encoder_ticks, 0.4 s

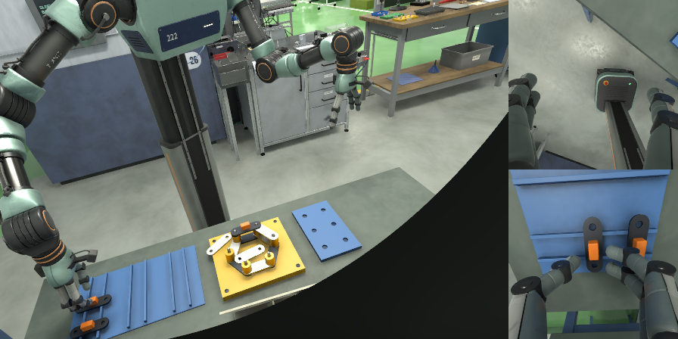R joints -24 59 75 67 -59 15, 278 -611 63, 0 0 -100, 86 -51 0, 30, tips 0 -24 146, 12 23 146, -12 23 146. L joints 18 4 97 5 -115 91, 497 260 210, 0 0 -100, 0 -100 0, 126, tips 0 75 145, 12 -74 147, -12 -74 147. Torso joints 945. Base. Camera 937 -578 680, -61 55 -58, 73 67 -14
1772,2722,2896,2806,1381,2220,30,0,-24,146,12,23,146,-12,23,146,2251,2097,3151,2099,741,3079,126,0,75,145,12,-74,147,-12,-74,147,945,0,0,2048

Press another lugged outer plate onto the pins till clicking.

1818,2673,2851,2763,1369,2188,30,0,-24,146,12,23,146,-12,23,146,2252,2097,3151,2099,741,3079,126,0,75,145,12,-74,147,-12,-74,147,945,0,0,2048
